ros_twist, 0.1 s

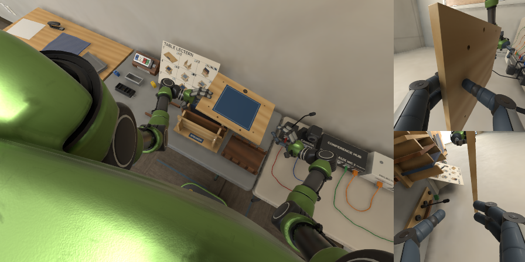R 592 -150 987, 42 91 -3, 16 -4 99, 48, tips 0 -33 146, 12 32 147, -12 32 146. L 540 217 1086, 17 -90 40, 8 -39 -92, 7, tips 0 12 141, 12 -12 146, -12 -12 146. Base. Camera 87 30 1765, 35 20 -91, 50 -87 0

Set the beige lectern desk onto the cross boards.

right_twist: {linear: {x: 0.015, y: 0.047, z: 0.045}, angular: {x: -0.08, y: -0.04, z: 0.04}}
right_gripper: {position: 0.040}
right_thumb: {thumb_x: 0.000, thumb_y: 0.025, thumb_z: 0.000}
right_index: {index_x: 0.000, index_y: -0.026, index_z: 0.000}
right_middle: {middle_x: 0.000, middle_y: -0.026, middle_z: 0.000}
left_twist: {linear: {x: 0.000, y: 0.000, z: 0.000}, angular: {x: 0.00, y: 0.00, z: 0.00}}
left_gripper: {position: 0.000}
left_thumb: {thumb_x: 0.000, thumb_y: 0.000, thumb_z: 0.000}
left_index: {index_x: 0.000, index_y: 0.000, index_z: 0.000}
left_middle: {middle_x: 0.000, middle_y: 0.000, middle_z: 0.000}
cmd_vel: {linear: {x: 0.000, y: 0.000}, angular: {z: 0.00}}
